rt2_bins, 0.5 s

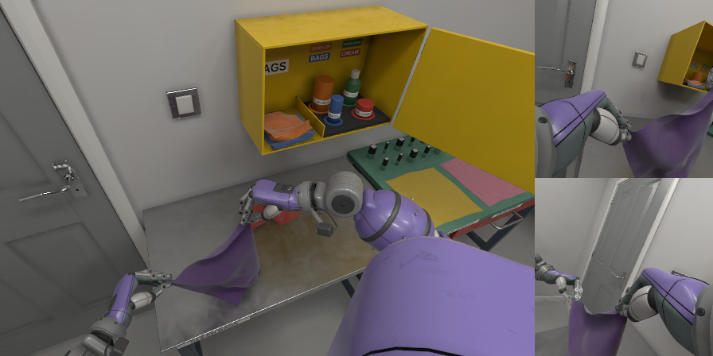R 542 -103 313, 17 50 -85, 65 59 48, 0, tips 13 47 123, 22 49 125, 4 54 128, -13 47 121. L 537 102 186, 27 -78 -57, -95 -12 -29, 0, tips 14 -41 125, 22 -51 126, 8 -49 125, -13 -47 122. Base. Camera 175 11 824, 65 -29 -70, -38 -92 2

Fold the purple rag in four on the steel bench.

0 136 124 128 132 132 83 255 128 128 128 128 128 128 128 128 128 128 128 128 137 140 159 165 118 134 254 128 128 128 128 128 128 128 128 128 128 128 128 128 128 128
